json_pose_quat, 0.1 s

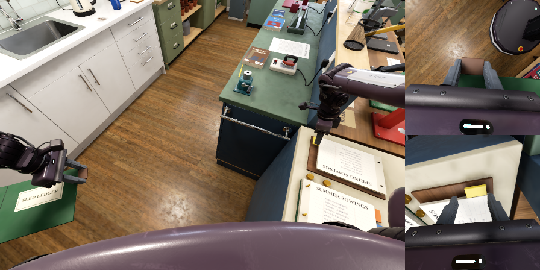R 478 -549 62, -18 -23 -96, 79 -61 0, 54. L 377 380 118, 7 -33 -94, -98 -20 0, 39. Base. Head -6 55. Camera 127 -7 656, 57 -6 -82, -10 -100 0
{"right": {"position": [0.478, -0.549, 0.062], "rotation": [0.063, 0.888, 0.434, -0.134], "gripper": 0.054}, "left": {"position": [0.377, 0.380, 0.118], "rotation": [0.107, 0.764, -0.621, 0.136], "gripper": 0.039}, "base": [0.000, 0.000, 0.000], "head": [-0.098, 0.962]}

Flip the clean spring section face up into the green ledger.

{"right": {"position": [0.478, -0.561, 0.058], "rotation": [0.078, 0.864, 0.476, -0.145]}, "left": {"position": [0.376, 0.380, 0.119], "rotation": [0.107, 0.765, -0.622, 0.132], "gripper": 0.026}}
